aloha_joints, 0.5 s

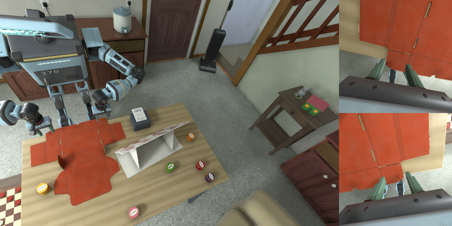R joints 92 43 -79 118 71 -90 74, 423 -160 48, 1 5 -100, -1 -100 -5, 55. L joints 93 45 -80 117 73 -89 70, 431 173 48, 0 -5 -100, -1 -100 5, 55. Torso joints 404. Base. Camera 1197 115 1075, -49 40 -78, 44 88 17
[1.632, 0.778, -1.397, 2.040, 1.278, -1.546, 1.224, 0.50, 1.611, 0.746, -1.385, 2.065, 1.246, -1.570, 1.296, 0.50, 0.404, 0.000, 0.000, 0.000]

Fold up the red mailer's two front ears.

[1.633, 0.777, -1.398, 2.040, 1.280, -1.554, 1.226, 0.50, 1.609, 0.747, -1.384, 2.062, 1.253, -1.571, 1.291, 0.50, 0.404, 0.000, 0.000, 0.000]
